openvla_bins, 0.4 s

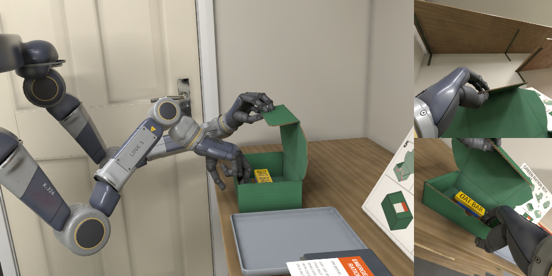R 60 110 961, 24 93 27, 97 -23 -5, 30, tips 15 24 124, 24 70 126, 6 69 125, -10 40 66, -21 39 60. L 157 -67 1028, 72 24 -65, -9 96 26, 0, tips 17 -43 122, 25 -55 125, 5 -59 127, -10 -44 56, -22 -42 50. Base. Camera 1247, -6 -96 -27

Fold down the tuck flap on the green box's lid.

128 128 128 128 128 128 82 128 128 128 128 128 128 128 128 128 128 128 128 128 128 128 137 144 133 128 138 92 0 129 128 127 128 127 129 128 128 128 128 128 128 128 128 128 128 128 128
